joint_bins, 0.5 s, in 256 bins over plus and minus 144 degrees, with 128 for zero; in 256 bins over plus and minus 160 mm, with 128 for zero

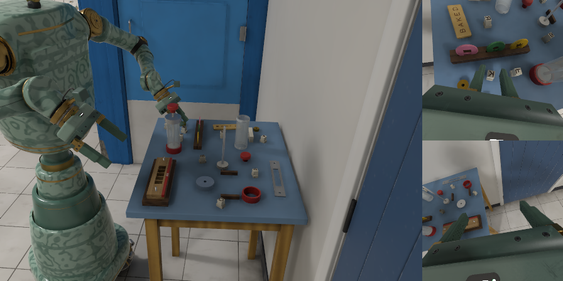R joints 39 79 -33 134 70 -69 -116, 480 -313 267, 76 16 -63, 20 -98 0, 110. L joints 26 64 -58 127 26 -66 -94, 435 267 53, 70 -9 -71, -12 -99 0, 31. Torso joints 383. Base. Camera 898 -931 717, -23 83 -51, 96 29 3

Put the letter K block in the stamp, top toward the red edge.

128 128 128 128 128 128 128 255 127 126 127 125 125 130 128 73 128 128 128 128
